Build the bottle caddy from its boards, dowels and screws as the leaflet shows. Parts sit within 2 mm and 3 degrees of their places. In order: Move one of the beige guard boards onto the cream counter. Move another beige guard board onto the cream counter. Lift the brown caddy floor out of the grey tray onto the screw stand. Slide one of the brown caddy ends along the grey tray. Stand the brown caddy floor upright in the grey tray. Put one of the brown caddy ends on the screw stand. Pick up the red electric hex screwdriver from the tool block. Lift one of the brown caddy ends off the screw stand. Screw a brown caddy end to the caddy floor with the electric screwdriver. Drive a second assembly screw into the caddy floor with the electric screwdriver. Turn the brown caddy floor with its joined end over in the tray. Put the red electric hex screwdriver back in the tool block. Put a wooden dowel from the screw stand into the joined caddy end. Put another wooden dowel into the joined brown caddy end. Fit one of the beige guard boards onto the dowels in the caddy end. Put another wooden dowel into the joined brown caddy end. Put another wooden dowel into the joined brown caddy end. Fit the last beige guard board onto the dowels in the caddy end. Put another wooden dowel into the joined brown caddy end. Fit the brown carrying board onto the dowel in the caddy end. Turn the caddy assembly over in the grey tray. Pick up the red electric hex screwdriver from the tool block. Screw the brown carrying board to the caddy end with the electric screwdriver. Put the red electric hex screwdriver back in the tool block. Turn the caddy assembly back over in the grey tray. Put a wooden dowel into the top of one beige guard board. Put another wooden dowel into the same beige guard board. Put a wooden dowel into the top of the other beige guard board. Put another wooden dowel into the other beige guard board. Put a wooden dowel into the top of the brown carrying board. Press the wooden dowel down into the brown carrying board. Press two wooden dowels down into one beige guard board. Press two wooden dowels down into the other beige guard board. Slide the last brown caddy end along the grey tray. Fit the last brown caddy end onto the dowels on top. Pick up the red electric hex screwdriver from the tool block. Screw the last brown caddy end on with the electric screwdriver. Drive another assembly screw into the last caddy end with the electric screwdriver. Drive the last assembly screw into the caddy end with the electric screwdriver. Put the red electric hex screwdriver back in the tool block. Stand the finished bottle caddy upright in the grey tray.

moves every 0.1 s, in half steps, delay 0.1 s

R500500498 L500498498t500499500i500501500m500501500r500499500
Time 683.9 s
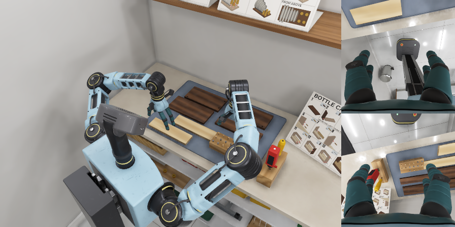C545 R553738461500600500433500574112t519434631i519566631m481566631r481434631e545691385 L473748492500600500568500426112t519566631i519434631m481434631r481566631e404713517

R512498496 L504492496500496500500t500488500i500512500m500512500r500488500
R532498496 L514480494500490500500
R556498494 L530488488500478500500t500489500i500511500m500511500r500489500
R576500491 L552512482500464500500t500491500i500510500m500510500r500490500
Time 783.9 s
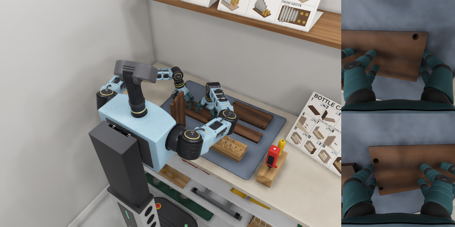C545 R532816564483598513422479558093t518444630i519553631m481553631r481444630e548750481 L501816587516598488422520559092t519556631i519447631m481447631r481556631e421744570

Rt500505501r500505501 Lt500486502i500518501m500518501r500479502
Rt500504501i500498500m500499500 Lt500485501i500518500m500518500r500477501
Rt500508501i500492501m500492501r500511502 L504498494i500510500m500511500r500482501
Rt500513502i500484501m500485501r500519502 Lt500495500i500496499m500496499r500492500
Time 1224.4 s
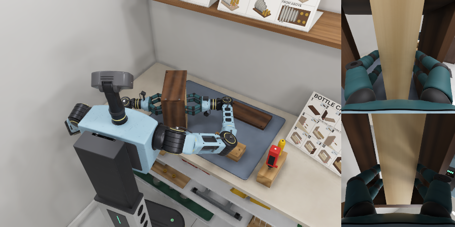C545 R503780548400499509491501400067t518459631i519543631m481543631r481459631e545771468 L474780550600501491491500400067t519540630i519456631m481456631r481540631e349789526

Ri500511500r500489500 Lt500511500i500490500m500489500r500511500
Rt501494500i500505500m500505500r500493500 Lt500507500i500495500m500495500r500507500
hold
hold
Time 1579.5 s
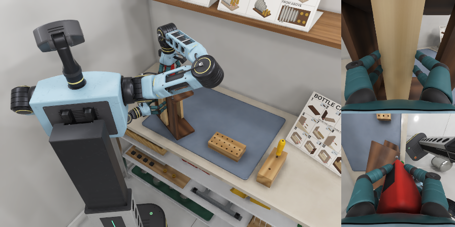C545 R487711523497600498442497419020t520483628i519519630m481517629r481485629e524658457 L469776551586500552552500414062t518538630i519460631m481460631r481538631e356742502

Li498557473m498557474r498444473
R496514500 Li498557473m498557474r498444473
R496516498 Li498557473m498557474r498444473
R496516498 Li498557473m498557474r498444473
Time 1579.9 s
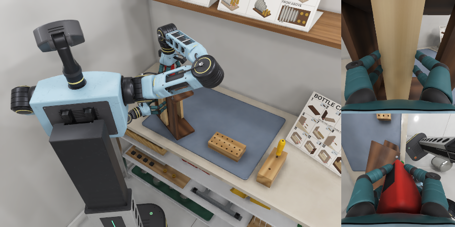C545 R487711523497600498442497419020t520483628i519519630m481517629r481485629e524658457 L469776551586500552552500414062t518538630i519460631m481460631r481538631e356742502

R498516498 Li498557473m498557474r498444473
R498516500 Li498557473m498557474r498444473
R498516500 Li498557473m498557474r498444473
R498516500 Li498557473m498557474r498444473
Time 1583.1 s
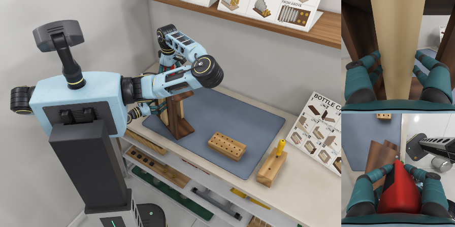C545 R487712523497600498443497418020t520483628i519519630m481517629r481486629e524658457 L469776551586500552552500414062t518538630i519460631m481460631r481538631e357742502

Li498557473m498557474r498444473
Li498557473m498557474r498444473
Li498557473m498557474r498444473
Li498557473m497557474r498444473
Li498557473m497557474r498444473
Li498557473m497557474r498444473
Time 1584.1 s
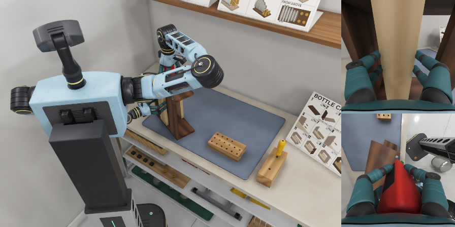C545 R487712523497600498443497418020t520483628i519519630m481517629r481485629e524658457 L469776551586500552552500414062t518538630i519460631m481460631r481538631e357742502

R500496498500486502500 Li497557473m497557474r497444473
R498492498500488502500 Lt500480497i498533493m498532493r498468493
Lt500499500i500499500m500499500r500499500
R496492498500498500500 Lt500502500i500498500m500498500r500502500
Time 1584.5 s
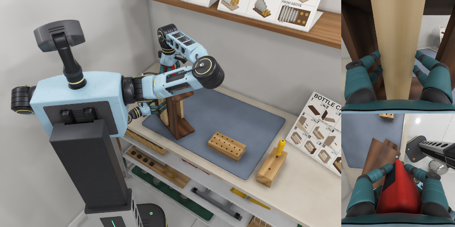C545 R487712523497600498451497413020t520483628i519519630m481516629r481485629e524659457 L469776552586500552552500414063t519539630i519459631m481459631r481539631e356743502

Lt500504500i500496500m500496500r500504500
Lt500510500i500491500m500491500r500510500
Lt500512501i500489500m500489500r500512500
Lt500509501i500493500m500493500r500509500
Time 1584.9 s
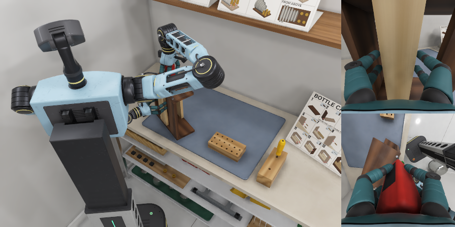C545 R487711524497600498451497413020t520483628i519519630m481516629r481485629e524659457 L469776552585500553553500415077t519547630i519453631m481453631r481546631e356743501

Lt500503501i500498500m500498500r500503500
Lt500499500
hold
R496494498
R496484498
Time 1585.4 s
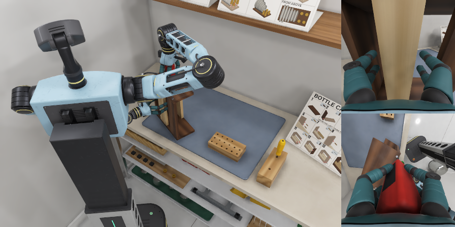C545 R487711523497600498451497413020t520483628i519519630m481516629r481485629e524659457 L469776552585500553553500415086t519551631i519449631m481449631r481552631e356743501

R498474496
R498466496
R498470496
hold
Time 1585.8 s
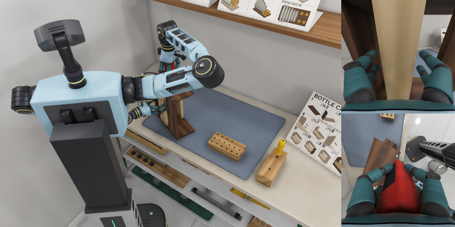C545 R487707523497600498451497413020t520483628i519519630m481516629r481485629e524658457 L469776552585500553553500415086t519551631i519449631m481449631r481551631e356743501

R496490498 L492498494
L484498490
L472500482
L460500474
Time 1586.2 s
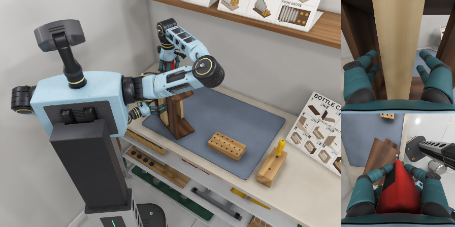C545 R487706524497600498451497413020t520483628i519519630m481516629r481485629e524658457 L467776551585500553553500415086t519551631i519449631m481449631r481551631e355743501

L452498470
L450498468
L460498472
L476498482
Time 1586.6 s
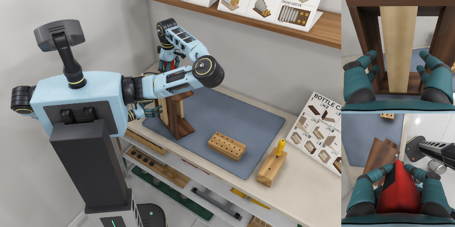C545 R487705523497600498451497413020t520483628i519519630m481516629r481485629e524658457 L460776546585500553553500415086t519551631i519449631m481449631r481551631e347746497

hold
R500498498
hold
hold
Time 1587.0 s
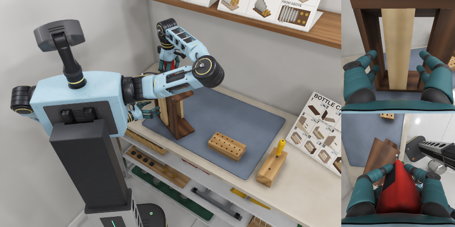C545 R487706524497600498451497413020t520483628i519519630m481516629r481485629e524658457 L458776545585500553553500415086t519551631i519449631m481449631r481551631e343747496

hold
Rm500457467r500543466
R496496494
hold
hold
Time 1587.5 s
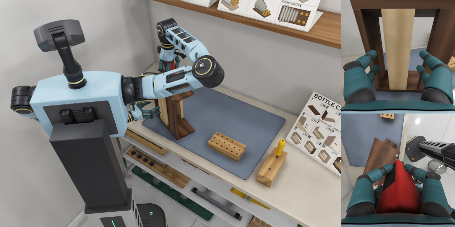C545 R487706523497600498451497413020t520483628i519519630m481516629r481485629e524658457 L458776545585500553553500415086t519551631i519449631m481449631r481551631e343746496

hold
R522498496500512500500 L488510478e492502496
R548498496500524500500 L478522454e482506484
R578496493500538498500 L465534430e472512470
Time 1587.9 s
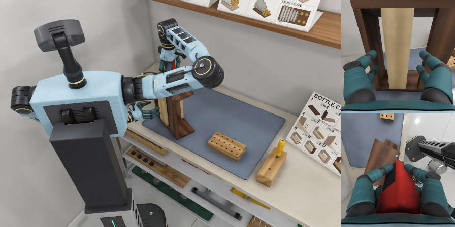C545 R488706523497600498450496414020t520483628i519519630m481516629r481485629e524658456 L458776545585500553553500415086t519551631i519449631m481449631r481551631e343747496

R598496493500546498500 L457542414e466514462
R618496493500556496500 L451548398e464514456
R634496493500564496500 L449554392e466514454
R644496493500568496500 L449552394e470510454
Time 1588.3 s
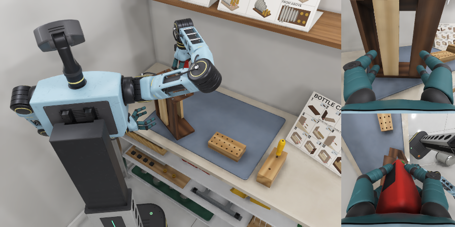C545 R506706523496600499426496433020t520483628i519519630m481516629r481485629e520656449 L450784529585500553553501415086t519551631i519449631m481449631r481551631e337749490

R650496493500570496500 L453548402e476508458
R652496493500572496500 L459540416e484506464
R652496493500572496500 L467536430e488506470
R652496493500572496500 L474528446e494504478
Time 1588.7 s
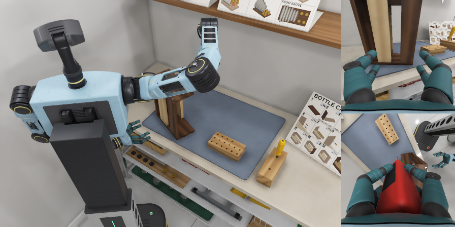C545 R532706522496600500405496468020t520483628i519519630m481516629r481485629e518653447 L443793513585500553553500415086t519551631i519449631m481449631r481551631e333750483

R646502495500572496500 L480520460
R624526495500574494500 L488510476
R592558495500574496500
R554596496500574496500
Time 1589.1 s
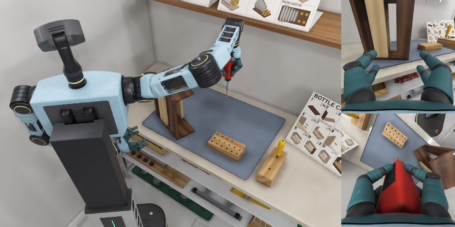C545 R556708522497600501401497510020t520483628i519519630m481516629r481485629e521654453 L440796507585500553553501415086t519551631i519449631m481449631r481551631e331751479

R522624498502574498500
R504638498502572498500
R496640496502570498500e514524514
R496630496502566498500
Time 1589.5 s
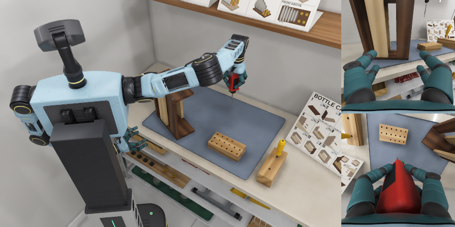C545 R561730522498600502414497551020t520483628i519519630m481516629r481485629e523656456 L440796507585500553553500415086t519551631i519449631m481449631r481551631e331751479

R496618498500558500500i501454465m501457467r501543465 L498500498
R496598498500550500500
R496580498502540500500
R494560498502532498500
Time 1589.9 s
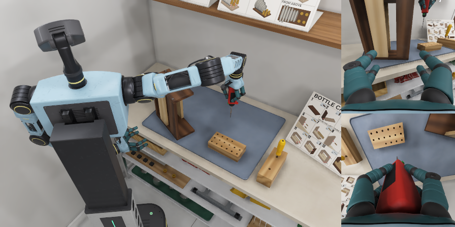C545 R561748522499600503433497574020t520483628i519519630m481516629r481485629e526661461 L440796507585500553553500415086t519551631i519449631m481449631r481551631e331751479

R494542498502522498500
R494524496500514498500
hold
R498500498500502500500
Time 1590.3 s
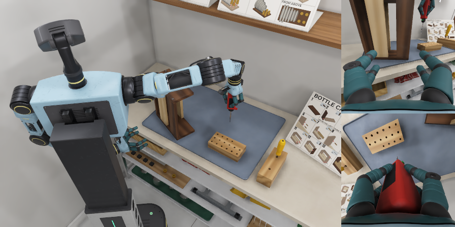C545 R561757522500600503446497584020t520483628i519519630m481516629r481485629e527663463 L440796506585500553553500415086t519551631i519449631m481449631r481551631e331751479

R498496498
hold
hold
Rt498529484i501454465m501457467r501543465
Ri501454465m501457467r501543465
R498494500i501454464m501457467r501543465
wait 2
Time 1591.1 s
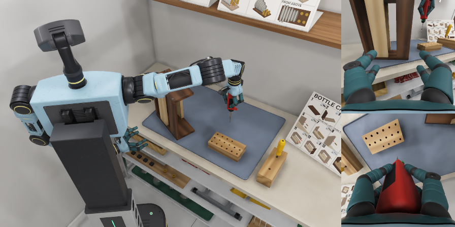C545 R561757522500600503446497584020t520483628i519519630m481516629r481485629e527663463 L440796506585500553553500415086t519551631i519449631m481449631r481551631e331751479

hold
L498500498 B500500499
B501497492
Ri501454464m501457467r501543464 B503492478
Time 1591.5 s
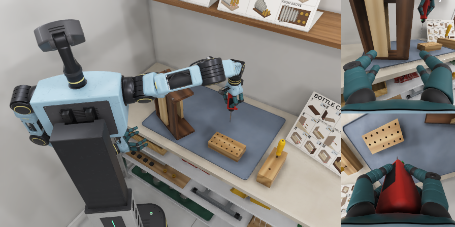C545 R561757522500600503447497585020t520483628i519519630m481516629r481485629e527663463 L440796506585500552552500415086t519551631i519449631m481449631r481551631e331751479

R500498498i501454464m501457467r501543464 B504486462
Ri501454464m501457467r501543464 B505481448
Ri501454464m501457467r501543464 B506477437
Ri501454464m501457467r501543464 B507474431
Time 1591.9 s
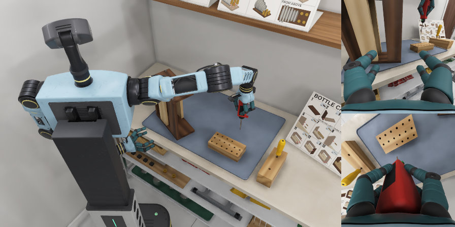C545 R575757504500600503457497590020t520483628i519519630m481516629r481485629e533663453 L453796504591500541541500409086t519551631i519449631m481449631r481551631e340751488

Ri501454464m501457467r501543464 B507473429
Ri501454464m501457467r501543464 B507474431
Ri501454464m501457467r501543464 B506477436
Ri501454464m501457467r501543464 B505481446
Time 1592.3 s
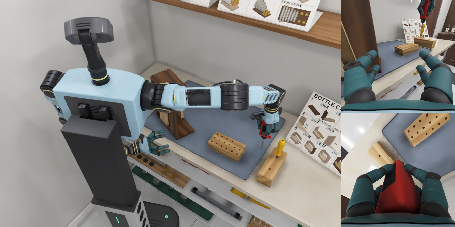C545 R594758470501600503477497597020t520483628i519519630m481516629r481485629e541663429 L475796495598500522522500402086t519551631i519449631m481449631r481551631e360751504

Ri501454464m501457467r501543464 B504485459
Ri501454464m501457467r501543464 B503490474
Ri501454464m501457467r501543464 B501496489
Ri501454464m501457467r501543464
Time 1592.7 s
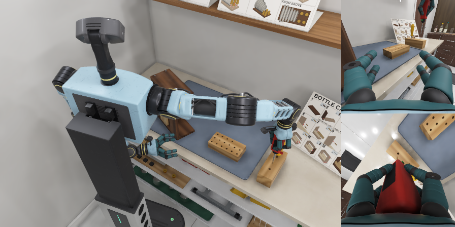C545 R600758451501600503488497599020t520483628i519519630m481516629r481485629e544663414 L485796489599500511511501401086t519551631i519449631m481449631r481551631e374751511

Ri501454464m501457467r501543464
Ri501454464m501457467r501543464
Ri501454464m502457467r501543464
Ri501454464m502457467r501543464
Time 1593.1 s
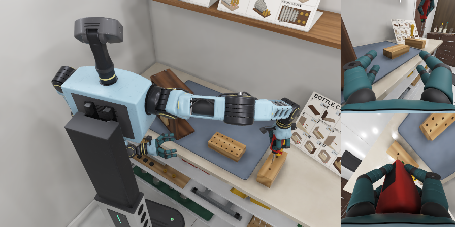C545 R599757452501600503488497599020t520483628i519519630m481516629r481485629e544663413 L484796489599499511511500401086t519551631i519449631m481449631r481551631e374751511

Ri501454464m502457467r501543464
Ri501454464m502457467r501543464
Ri502454464m502457467r501543464
Ri502454464m502457467r501543464
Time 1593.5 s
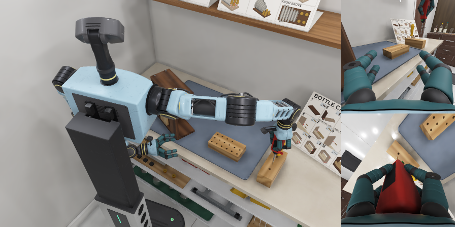C545 R600757451501600503488497599020t520483628i519519630m481516629r481485629e544663413 L484796489599500511511500401086t519551631i519449631m481449631r481551631e374751511

Ri502454464m502457467r501543464
Ri502454464m502457467r502543464 L498500500
Ri502454464m502457467r502543464
R496506502i502454464m502457467r502543464
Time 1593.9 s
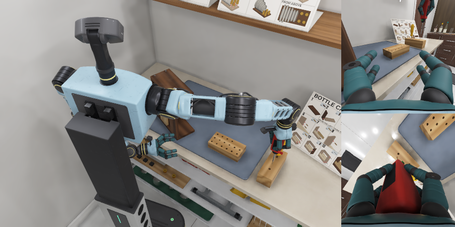C545 R600757451501600503488497599020t520483628i519519630m481516629r481485629e544663413 L484796489599500511511500401086t519551631i519449631m481449631r481551631e374751511

R494522504i502454464m502457467r502543464
R494536506i502454464m502457467r502543464
R496542504i502454464m502457467r502543464
R496538502i502454464m502457467r502543464 L498498498
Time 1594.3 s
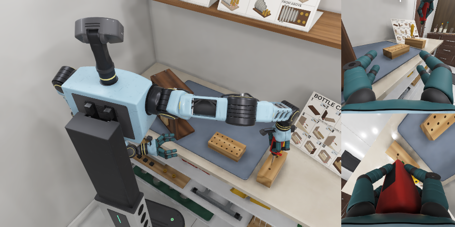C545 R600762452501600503488497599020t520483628i519519630m481516629r481485629e545665414 L484796489599500511511500401086t519551631i519449631m481449631r481551631e374751511

R496528500i502454464m502457467r502543464
R494516500i502454464m502457467r502543464
Ri502454464m502457467r502543464
Ri502454464m502457468r502543464
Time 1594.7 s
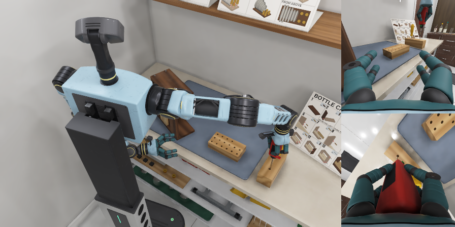C545 R600767453501600503488497599020t520483628i519519630m481516629r481485629e547667416 L484796489599500511511500401086t519551631i519449631m481449631r481551631e374751511

Ri502454464m502457468r502543464
Ri502454464m502457468r502543464
Ri502454464m502457468r502543464
R498498500502498500500t497529484i502454464m502457468r502543464
R496508500i502454464m502457468r502543464
R496518502502498500500i502454464m502457468r502543464
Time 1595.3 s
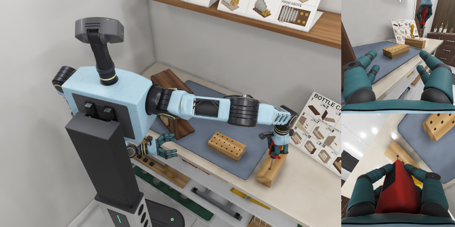C545 R600768453501600503487497599020t520483628i519519630m481516629r481485629e547668416 L484796489599500511511500401086t519551631i519449631m481449631r481551631e374751511

R494526500i502454464m502457467r502543464
R496530500i502454464m502457467r502543464
R496532500i502454464m502457467r502543464
R496534500i502454464m502457467r502543464
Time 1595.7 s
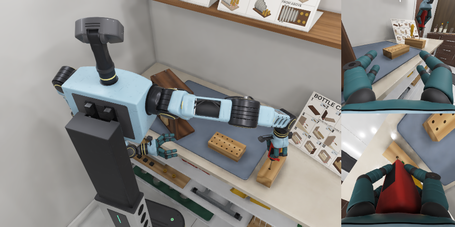C545 R599773453501600504487496599020t519483628i519519630m481516629r481485629e548670417 L484796489599500511511500401086t519551631i519449631m481449631r481551631e374751511

R498534500i502454464m502457467r502543464
R496534498i502454464m502457467r502543464
R496534498i502454464m502457467r502543464
R496534500i502454464m502457467r502543464
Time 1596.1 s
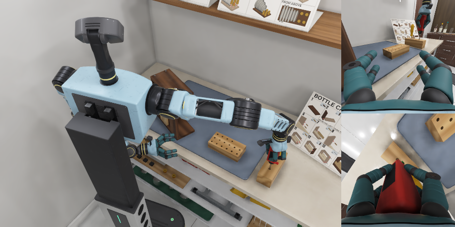C545 R599779453501600504487496599020t519483628i519519630m481516629r481485629e550674419 L484796489599500511511500401086t519551631i519449631m481449631r481551631e374751511

R496530500i502454464m502457467r502543464
R496526500t499522490i502464478m502467480r502534478
R496514498t500507498i501488496m501489496r501511496
Rt500499500i500501500m500501500r500499500
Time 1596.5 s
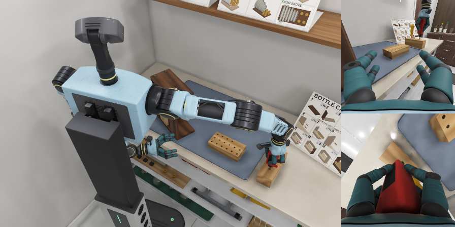C545 R599785453501600504487496599020t520483628i519519630m481516629r481485629e551677420 L484796489599500511511500401086t519551631i519449631m481449631r481551631e374751511

Rt499497500i500503500m500503500r500497500
Rt499495500i500505500m500506500r500494500
R498498500t499484501i500514500m500517500r500482500
Rt499481502i500516500m500520501r500479501
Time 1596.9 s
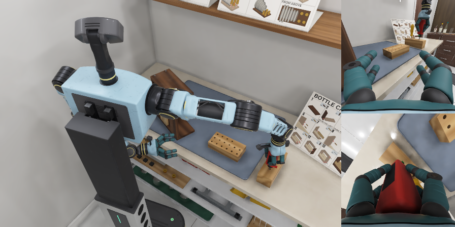C545 R599786453501600504487496599029t519478629i519524630m481521630r481480630e552678420 L484796489599500511511500401086t519551631i519449631m481449631r481551631e374751511

Rt499487502i500511501m500514501r500485501
Rt500497501i500504501m500505501r500495501
hold
Rt500502500i500499500
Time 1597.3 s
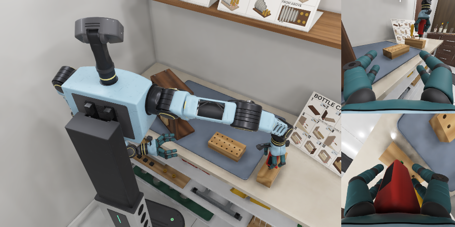C545 R599786453501600504487496599056t519464631i519536631m481536631r481464631e552678421 L484796489599500511511500401086t519551631i519449631m481449631r481551631e374751511

Rm500499500
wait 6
R498496498
R498486498
R498470500
R496452500
R496436500
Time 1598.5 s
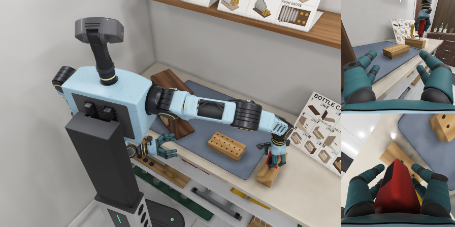C545 R599784453501600504487496599054t519465631i519535631m481536631r481465631e551677420 L484796489599500511511500401086t519551631i519449631m481449631r481551631e374751511

R496420500
R496412498e478460476
R498414498
R498426498
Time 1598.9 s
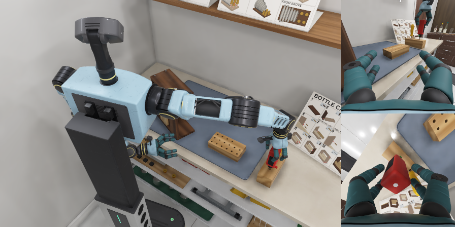C545 R599771453501600504487496599054t519465631i519535631m481536631r481465631e548669417 L484796489599500511511500401086t519551631i519449631m481449631r481551631e374751511

R498452498
R498476500
L498500500
hold
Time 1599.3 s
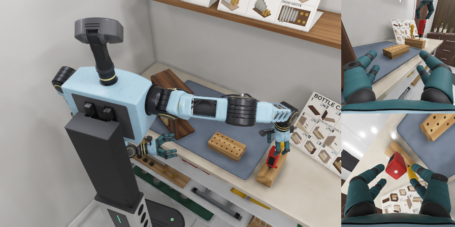C545 R599762453501600504487496599054t519465631i519535631m481536631r481465631e545665414 L484796489599500511511500401086t519551631i519449631m481449631r481551631e374751511

hold
R496494500 L496498500502500500500
R494476500 L494488504512502498500
R486456504 L490474510522504494500
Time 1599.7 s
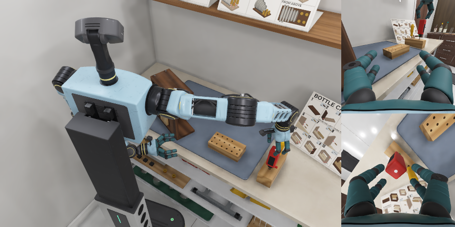C545 R599762453501600504487496599054t519465631i519535631m481536631r481465631e545665414 L484796489599500511511501401086t519551631i519449631m481449631r481551631e374751511

R462450514 L486462518536504492500
R436456524 L482458522546504490500
R418470531 L478456528556506492500
R414480533e476468488 L472460536562506494500
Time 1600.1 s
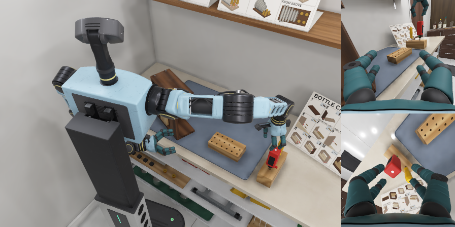C545 R593754456502600504487496599054t519465631i519535631m481536631r481465631e542660413 L482790492599494508509522403086t519551631i519449631m481449631r481551631e371750514

R420488531 L468466542566504498500
R432492528 L466472542568502500500
R446494520 L464480544570502503500
R458496516 L462486546570502505500e458472534
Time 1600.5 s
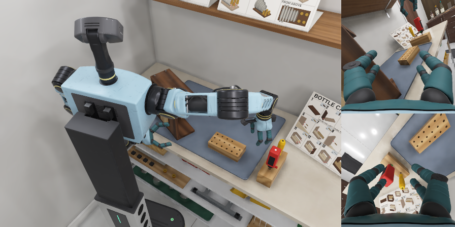C545 R580752461502600504487497599054t519465631i519535631m481536631r481465631e538654411 L477784499600491502507558419086t519551631i519449631m481449631r481551631e365746520

R474496508 L462490548570500507500
L462492548568500510500
R494498500 L462494546568500510500
L464492542568500512500
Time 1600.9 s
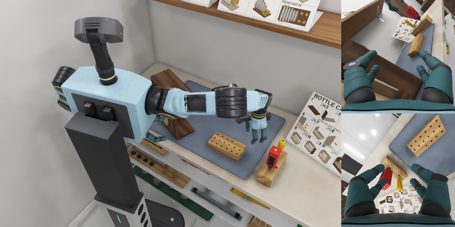C545 R576752462501600504487496599054t519465631i519535631m481536631r481465631e537652411 L471783507600497499502586449086t519551631i519449631m481449631r481551631e357741525

L468492538568500512500
L470488536568500512500
L474486534568498510500
L476482530568498510500
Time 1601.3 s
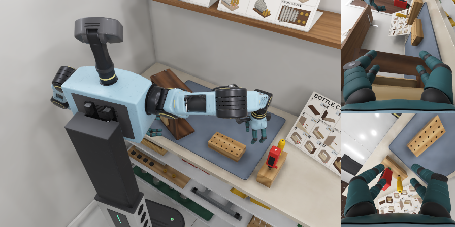C545 R576752462501600504487496599054t519465631i519535631m481536631r481465631e537653411 L466782514600505499495599487086t519551631i519449631m481449631r481551631e349737526

L480480528568498510500
L480478528570498511500
L480476530570496511500e466488474
L480474532568496512500e466490468
